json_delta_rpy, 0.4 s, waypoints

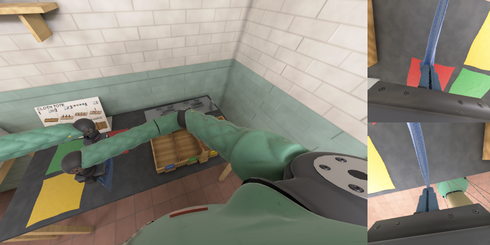R 472 303 193, 0 0 -100, -2 -100 0, 3. L 661 301 191, 0 0 -100, 2 100 0, 2. Base. Head -20 48. Camera 139 -19 865, 62 -23 -75, -34 -94 1

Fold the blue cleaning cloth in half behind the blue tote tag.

{"right": {"position": {"x": 4.4, "y": -12.5, "z": -2.1}, "rotation": {"roll": -0.2, "pitch": -0.2, "yaw": 0.0}, "grip": 0.05}, "left": {"position": {"x": 4.8, "y": -13.1, "z": -2.2}, "rotation": {"roll": 0.1, "pitch": 0.3, "yaw": -0.7}, "grip": 0.05}, "base": {"forward": 0.5, "left": -0.6, "turn_left": 0.0}}
